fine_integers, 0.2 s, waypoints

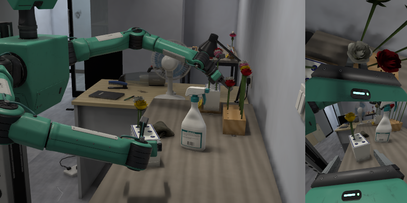R 602 -224 138, -24 94 -25, 97 25 2, 110. L 852 525 168, 73 17 -67, 23 -97 0, 14. Base. Camera 931 -1322 630, -24 93 -29, 97 26 1
60195,-22443,13777,-11694,-15336,-9263,11000,85212,52518,16802,-27673,-3218,-12364,1350,0,0,0

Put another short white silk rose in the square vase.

60209,-22540,13761,-11687,-15329,-9267,11000,85210,52451,16773,-27669,-3218,-12359,15,-27,49,10
